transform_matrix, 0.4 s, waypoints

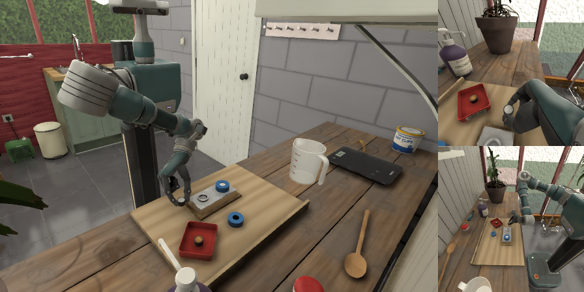R 468 -138 65, 59 -8 -80, -11 -99 2, 8, tips 15 30 124, 16 63 125, 7 44 64, -10 41 56, -22 41 51. Base. Camera 927 -426 507, -65 61 -45, 67 74 3
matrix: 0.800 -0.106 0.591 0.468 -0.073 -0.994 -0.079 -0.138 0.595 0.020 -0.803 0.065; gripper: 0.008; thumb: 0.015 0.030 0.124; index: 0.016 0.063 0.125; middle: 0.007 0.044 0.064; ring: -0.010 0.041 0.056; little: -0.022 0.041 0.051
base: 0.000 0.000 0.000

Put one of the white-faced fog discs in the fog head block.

matrix: 0.798 0.022 0.602 0.482 0.031 -1.000 -0.004 -0.075 0.602 0.021 -0.798 0.081; gripper: 0.000; thumb: 0.016 0.047 0.119; index: 0.018 0.047 0.120; middle: 0.007 0.045 0.062; ring: -0.010 0.042 0.056; little: -0.021 0.041 0.051
